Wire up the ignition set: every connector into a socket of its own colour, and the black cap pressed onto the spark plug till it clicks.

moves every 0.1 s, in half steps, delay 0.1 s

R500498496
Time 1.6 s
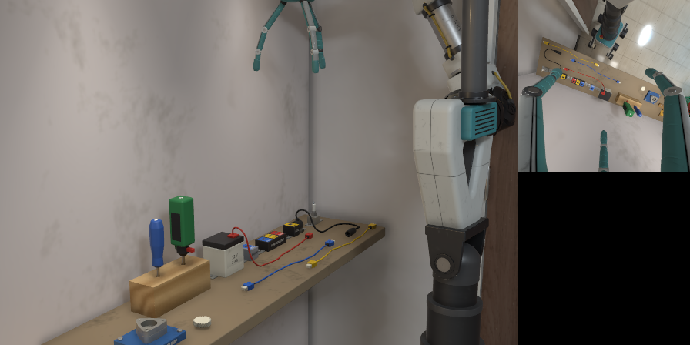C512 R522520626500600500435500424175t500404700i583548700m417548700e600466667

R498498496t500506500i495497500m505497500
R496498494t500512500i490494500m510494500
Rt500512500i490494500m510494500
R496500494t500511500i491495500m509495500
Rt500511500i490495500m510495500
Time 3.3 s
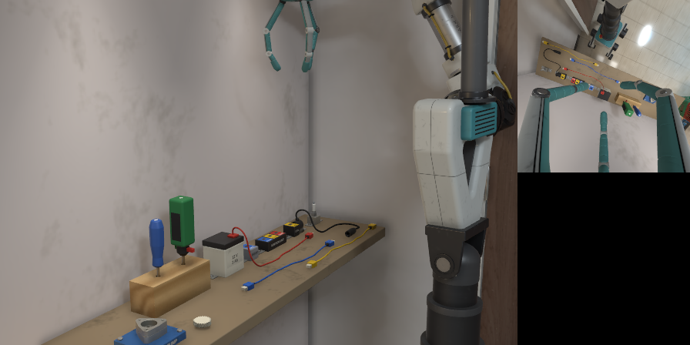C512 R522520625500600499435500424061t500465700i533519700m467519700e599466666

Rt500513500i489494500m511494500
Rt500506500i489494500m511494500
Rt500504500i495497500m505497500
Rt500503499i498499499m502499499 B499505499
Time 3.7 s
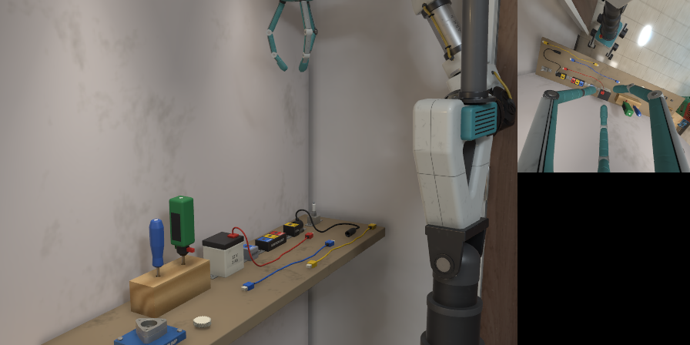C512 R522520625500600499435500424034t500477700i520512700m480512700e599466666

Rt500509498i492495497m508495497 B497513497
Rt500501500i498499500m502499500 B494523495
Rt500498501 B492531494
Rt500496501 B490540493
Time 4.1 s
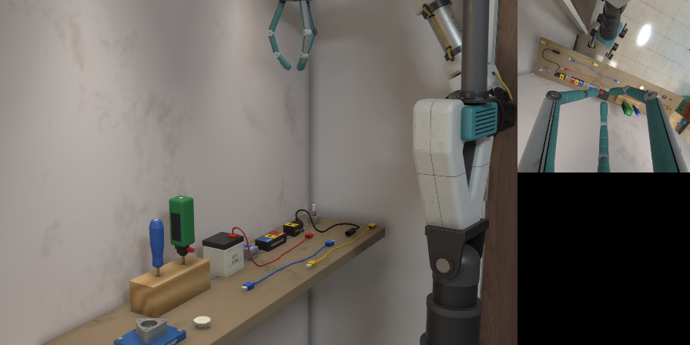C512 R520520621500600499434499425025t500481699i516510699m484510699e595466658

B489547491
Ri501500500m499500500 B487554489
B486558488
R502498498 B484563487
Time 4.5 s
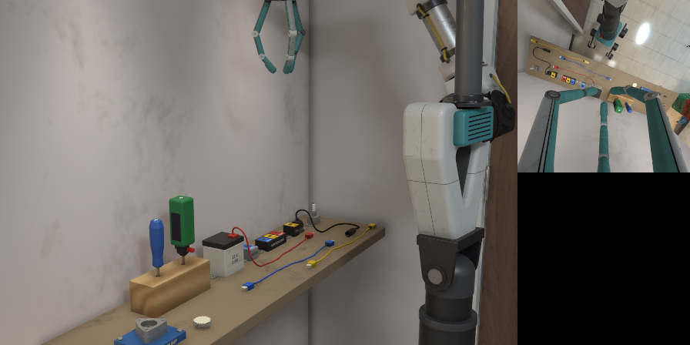C512 R510520604500600499432500427029t500479700i518511700m482511700e586466638

B484567486
B483570485
B483572485
B482572486
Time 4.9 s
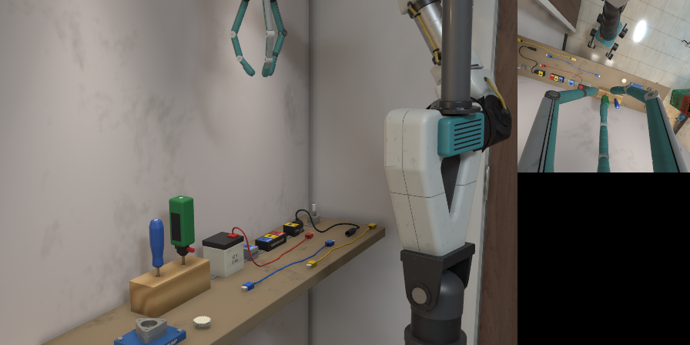C512 R498520583500600499429499430030t500479700i519511700m481511700e576466614

B483572486
B484569486
B484566486
B485562487
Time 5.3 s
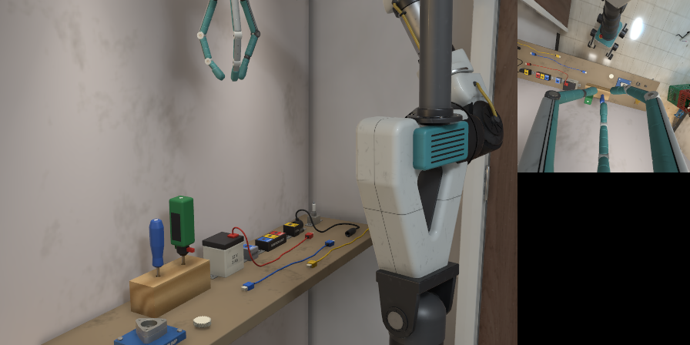C512 R483520560500600500426500432030t500479700i519511700m481511700e564466590

B486557489
B488551490
B489543491
B491536492
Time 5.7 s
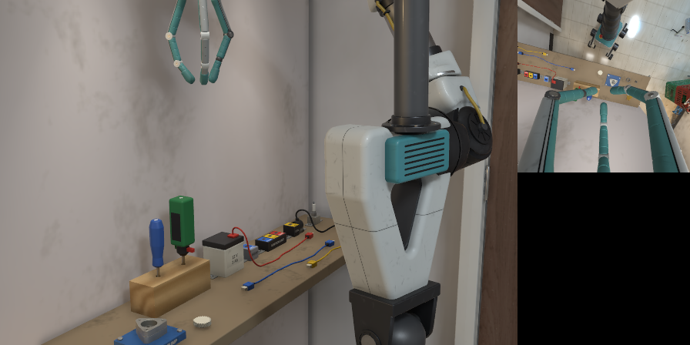C512 R471520544500600500424500435030t500479700i519511700m481511700e554466572

B493527494
B495519496
B498510499
hold
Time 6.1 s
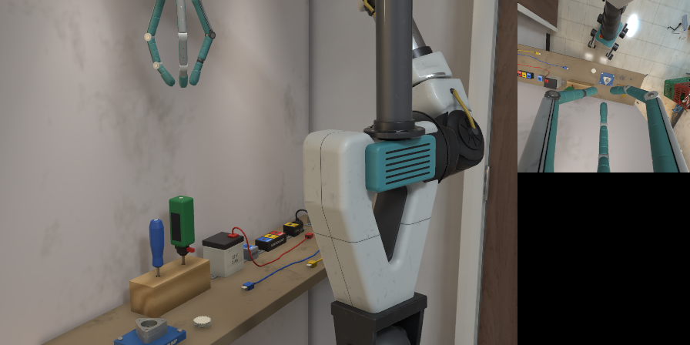C512 R465520536500600500423500436030t500479700i519511700m481511700e550466565

hold
hold
hold
hold
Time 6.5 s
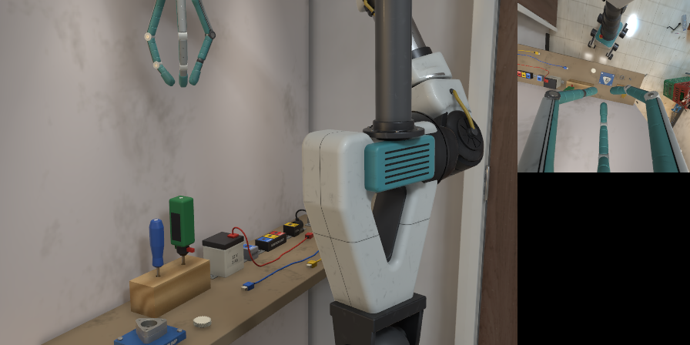C512 R466520537500600499423499436030t500479700i519511700m481511700e550466565

hold
hold
hold
hold
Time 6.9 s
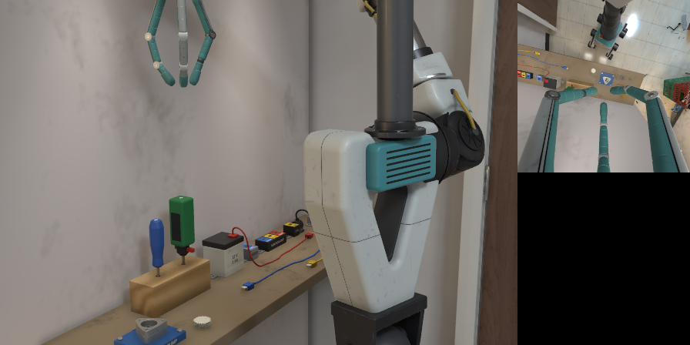C512 R466520536500600499423500436030t500479700i519511700m481511700e549466565

hold
R500500496
R498508496e495514510
R498522498e491532519
R498540500e486552527
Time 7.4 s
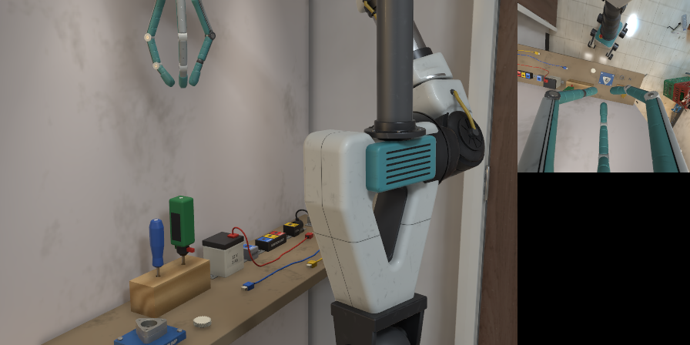C512 R466521536500600500423500436030t500479700i519511700m481511700e549468566

R498556500e486564531
R498566500e486570531
R498566496e486570529
R498560496e486568525
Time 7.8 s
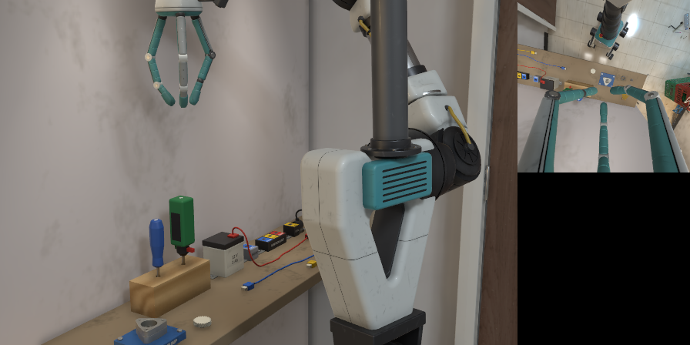C512 R465532537500600500423500436030t500479700i519511700m481511700e546478571

R498558498498500498500e486566525
R500552498e486562521
R500552498e486562523
R500550496e488560523
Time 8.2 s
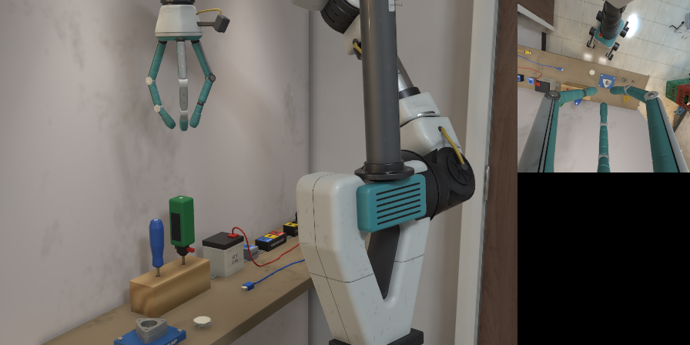C512 R465542537501600499423500436030t500479700i519511700m481511700e544489574

R500550494e488560523
R500550494e488560523
R500546494e486560523
R502536494502500502500e486558521
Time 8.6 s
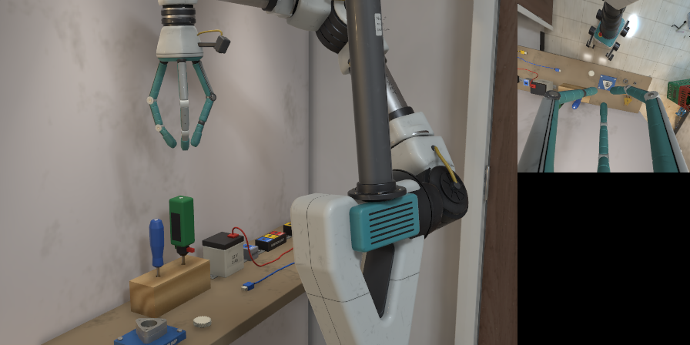C512 R465550537501600499423500436030t500479700i519511700m481511700e542498578

R503520492e489544515
hold
R503498492
hold
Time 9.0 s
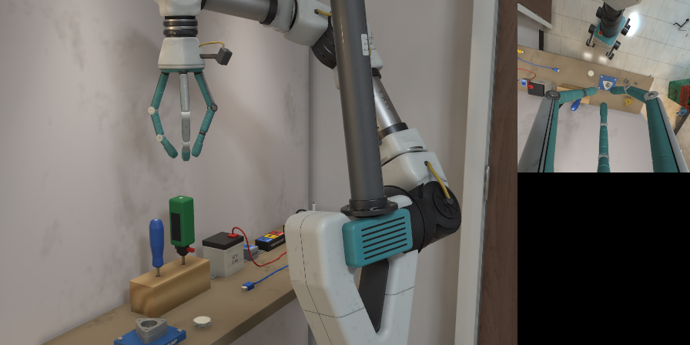C512 R466552536499600500423499436030t500479700i519511700m481511700e541504579

hold
hold
hold
hold
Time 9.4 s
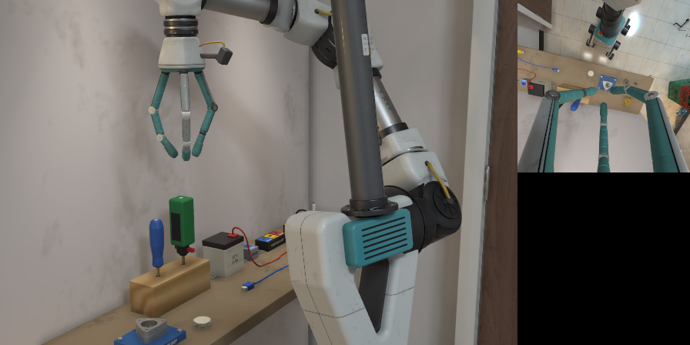C512 R466552536500600499423499436030t500479700i519511700m481511700e541504579

R500500498498498500500
R502502502494496502500
R505506508488492503500e520506528
R509508513481490507500e535508539
R515510517475486508500e551510548
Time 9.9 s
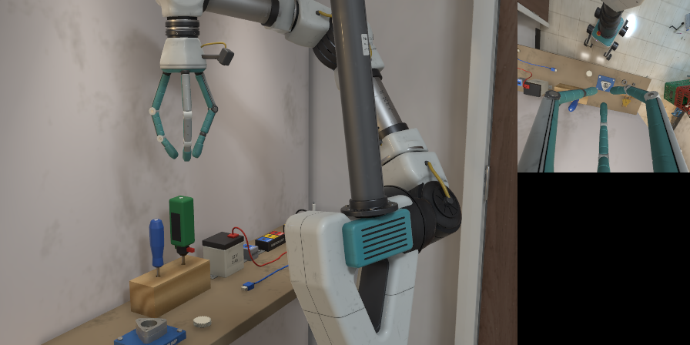C512 R466553537498600494425495434030t500479700i519511700m481511700e544504582

R519512519469484512500e562520561
R520514526463482517500e573528570
R522516528458482521500e587536577
R524514528452482527500e596544579
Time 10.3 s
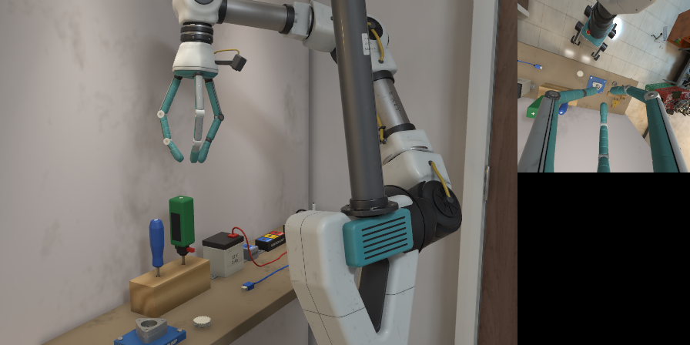C512 R469555540491596474434475430030t500479700i519511700m481511700e556508593

R526512528450484530500e606552580
R526510530445488536500e614562579
R526506532445492540500e621572575
R524504534445498542500e623580567
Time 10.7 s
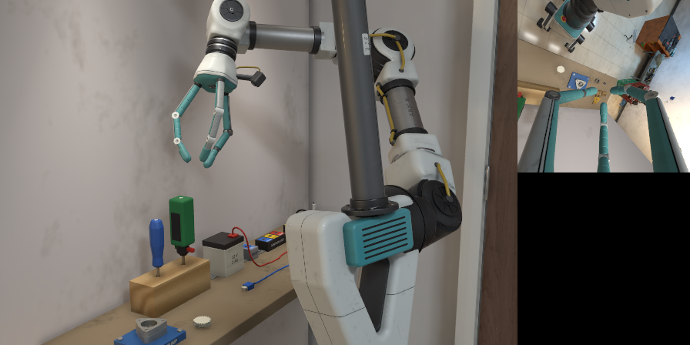C512 R473556544477581446447443437030t500479700i519511700m481511700e574517605

R521500538447504544500e624588559
R519500542451512544500e625594549
R519498546453516545500e621596539
R519500548457522541500e618598529
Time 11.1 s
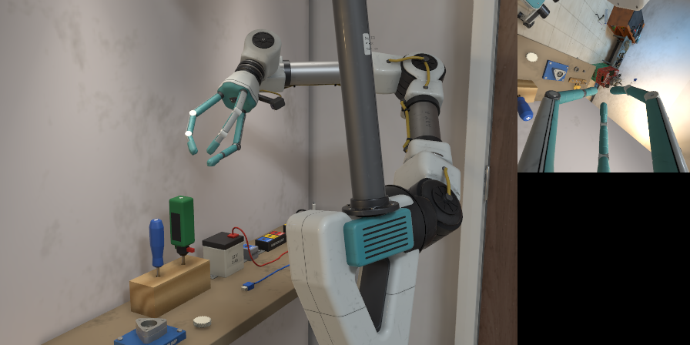C512 R475555550457553427463416460030t500479700i519511700m481511700e594531614

R516502549461524537500e607592518
R515504547468526532500e598588509
R515508545472524528500e586580502
R513510539476524522500e574572497
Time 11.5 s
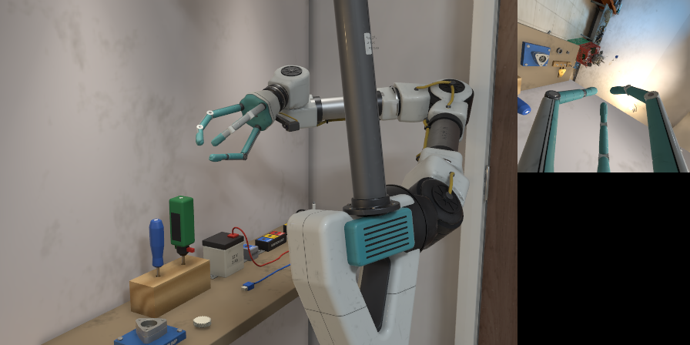C512 R476554559437525426479403485030t500479700i519511700m481511700e610545616

R512510533481520519500e561560494
R508508525485516513500
R505506516489512507500
hold
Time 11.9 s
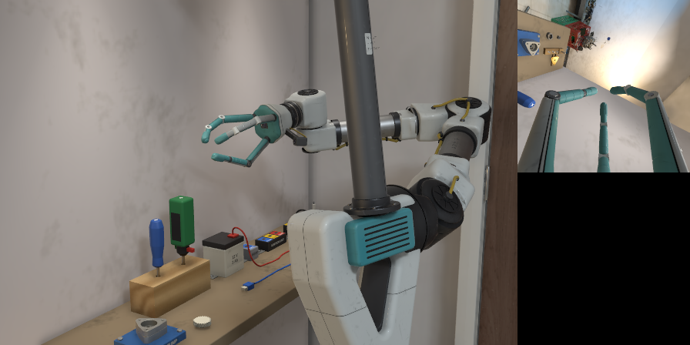C512 R477554564429514431485401495030t500479700i519511700m481511700e618553615

hold
R500500496
hold
hold
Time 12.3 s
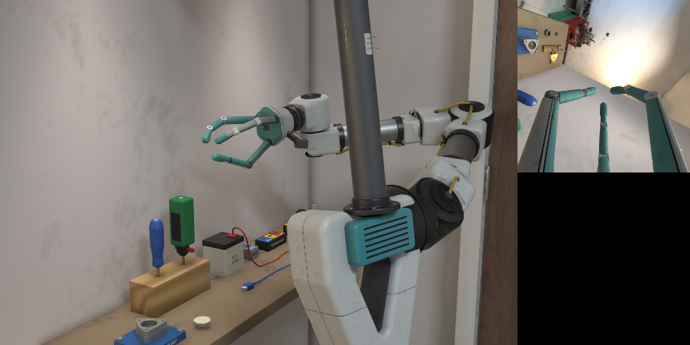C512 R477555565428513432485401496030t500479700i519511700m481511700e619554615

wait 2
R498492500500502502500
R494482506496504502500
R487466515490510503500
R482446529482516503500e506500494
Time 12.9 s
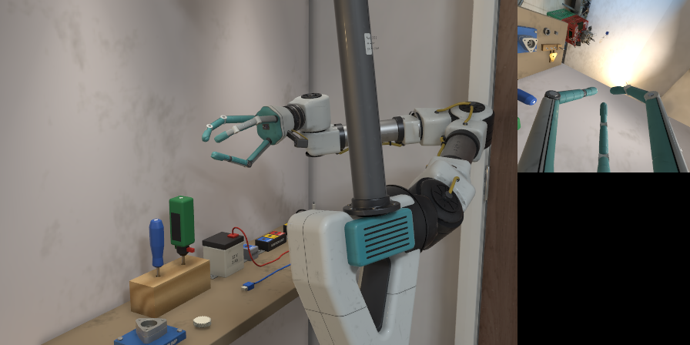C512 R477552566427511433486401499030t500479700i519511700m481511700e619555615

R475428544474522502500e513498493
R474412558466528503500e515500491
R472400574460532503500e513504493
R473392588452536502500e517504491
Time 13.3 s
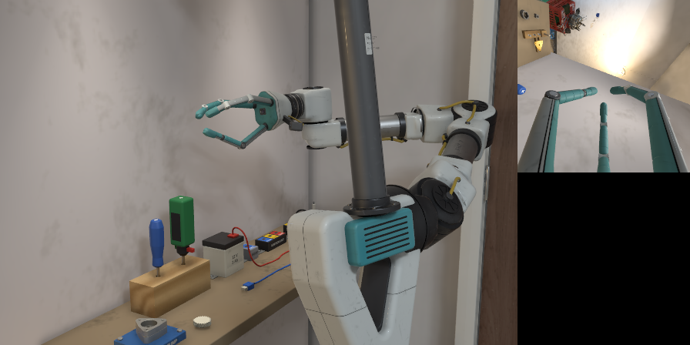C512 R472539576418499443488402518030t500479700i519511700m481511700e621554614

R478388603444538500500e521502490
R484392613438540497500e521504490
R493400622432542495500e521508490
R501414626428540493500e521508490
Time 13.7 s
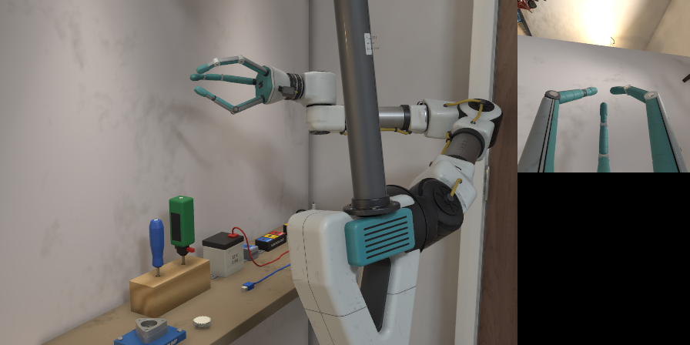C512 R468520596408485465495414551030t500479700i519511700m481511700e623553613

R509430623425538490500e523506488
R516450615421534486500e523508488
R521472602419528482500e523508488
R524492584417522480500e523508488
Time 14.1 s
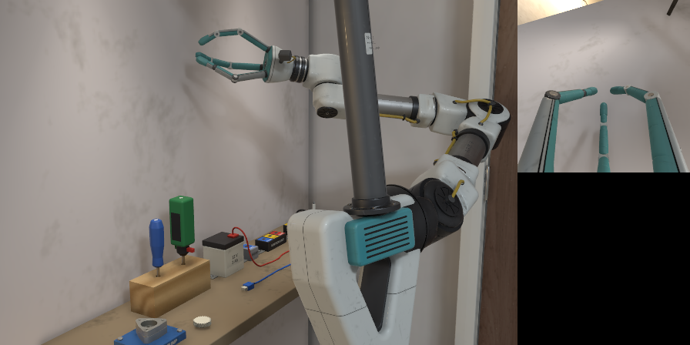C512 R469510618402482491503444583030t500479700i519511700m481511700e626553611

R526510560418516476500
R528524534420512474500
R527534510424506472500
R525540486430500471500
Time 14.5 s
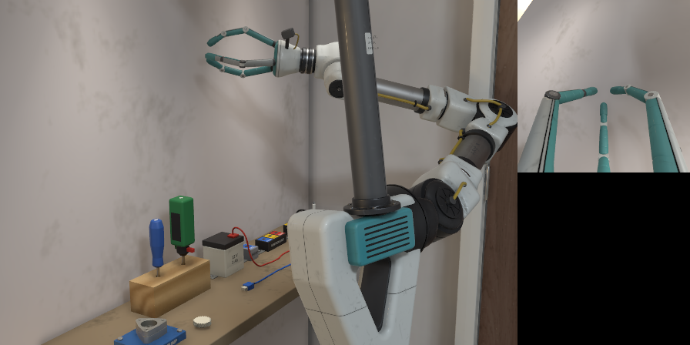C512 R474514628400495504505487599030t500479700i519511700m481511700e629553609

R524542468434494471500
R526540450442490472500
R526536442448488474500e515504489
R527532438456486477500e515504489
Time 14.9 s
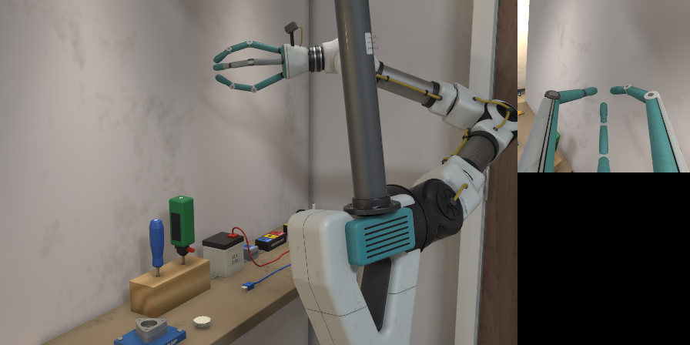C512 R478522622401511499501522598030t500479700i519511700m481511700e631554607

R525526438463486479500
R522518441471488482500
R518512451477490486500
R513508463485492489500
